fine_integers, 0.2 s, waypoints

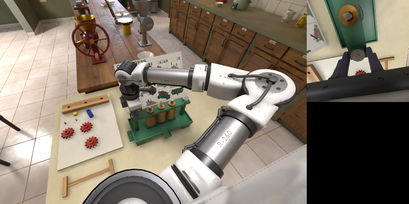R 607 -83 191, 0 1 -100, -100 -2 0, 39. Base. Head -22 49. Camera 243 -29 677, 61 -25 -75, -37 -93 0
60675,-8318,19100,-22332,21994,17,3906,0,0,0,-3834,8494

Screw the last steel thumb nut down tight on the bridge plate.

60685,-8315,19097,-27132,15705,45,3906,-1,18,0,-3824,8494
